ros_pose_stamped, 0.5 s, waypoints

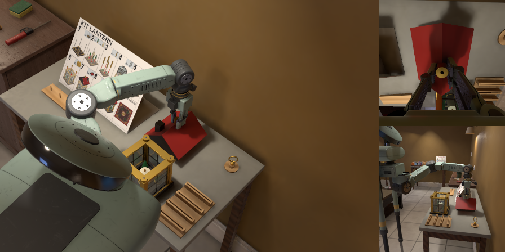R 752 110 138, -1 0 -100, -13 -99 0, 23. Base. Camera -302 -489 1504, 58 30 -75, 54 -84 8
pose: {position: {x: 0.7515, y: 0.1095, z: 0.1381}, orientation: {x: 0.998, y: -0.064, z: -0.002, w: 0.002}}
gripper: {position: 0.0226}
base: {forward: 0.0000, left: 0.0000, turn_left: 0.000}

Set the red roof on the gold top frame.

pose: {position: {x: 0.7323, y: 0.1078, z: 0.2971}, orientation: {x: 0.979, y: -0.205, z: -0.002, w: -0.001}}
gripper: {position: 0.0122}
base: {forward: 0.0000, left: 0.0001, turn_left: 0.000}
